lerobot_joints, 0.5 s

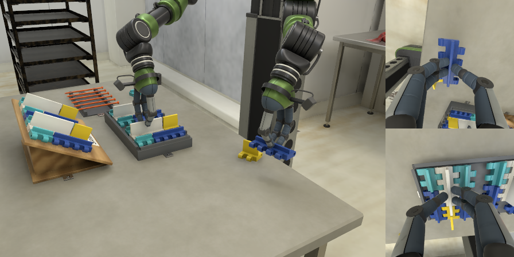R joints -28 31 48 34 -59 114, 583 96 83, 0 -5 -100, -16 -99 5, 6, tips 0 -12 145, 12 11 146, -12 11 146. L joints 36 -3 98 24 -62 141, 445 441 107, 0 0 -100, 100 4 0, 2, tips 0 11 144, 12 -9 146, -12 -9 146. Torso joints 826. Base. Camera 1066 879 482, -58 -69 -42, -77 64 1
{"right_j1.pos": -27.8, "right_j2.pos": 30.7, "right_j3.pos": 48.1, "right_j4.pos": 34.0, "right_j5.pos": -58.7, "right_j6.pos": 113.8, "right_grip.pos": 5, "right_thumb_x.pos": 0.0, "right_thumb_y.pos": -12.0, "right_thumb_z.pos": 145.3, "right_index_x.pos": 11.5, "right_index_y.pos": 11.0, "right_index_z.pos": 146.3, "right_middle_x.pos": -11.5, "right_middle_y.pos": 10.8, "right_middle_z.pos": 146.3, "left_j1.pos": 36.4, "left_j2.pos": -3.1, "left_j3.pos": 97.8, "left_j4.pos": 23.8, "left_j5.pos": -61.7, "left_j6.pos": 140.9, "left_grip.pos": 2, "left_thumb_x.pos": 0.0, "left_thumb_y.pos": 10.6, "left_thumb_z.pos": 144.0, "left_index_x.pos": 11.5, "left_index_y.pos": -8.6, "left_index_z.pos": 145.6, "left_middle_x.pos": -11.5, "left_middle_y.pos": -8.7, "left_middle_z.pos": 145.6, "t1.pos": 825.6, "forward.pos": 0.0, "left.pos": 0.0, "turn_left.pos": 0.0}

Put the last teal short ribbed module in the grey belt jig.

{"right_j1.pos": -22.5, "right_j2.pos": 17.7, "right_j3.pos": 74.4, "right_j4.pos": 33.0, "right_j5.pos": -73.8, "right_j6.pos": 115.3, "right_grip.pos": 17, "right_thumb_x.pos": 0.0, "right_thumb_y.pos": -20.0, "right_thumb_z.pos": 145.1, "right_index_x.pos": 11.5, "right_index_y.pos": 19.0, "right_index_z.pos": 146.1, "right_middle_x.pos": -11.5, "right_middle_y.pos": 18.8, "right_middle_z.pos": 146.1, "left_j1.pos": 17.7, "left_j2.pos": -2.3, "left_j3.pos": 100.6, "left_j4.pos": 32.9, "left_j5.pos": -74.9, "left_j6.pos": 123.4, "left_grip.pos": 0, "left_thumb_x.pos": 0.0, "left_thumb_y.pos": 6.3, "left_thumb_z.pos": 142.4, "left_index_x.pos": 11.5, "left_index_y.pos": -4.3, "left_index_z.pos": 144.0, "left_middle_x.pos": -11.5, "left_middle_y.pos": -4.4, "left_middle_z.pos": 144.0, "t1.pos": 825.6, "forward.pos": -0.2, "left.pos": -0.2, "turn_left.pos": 0.0}
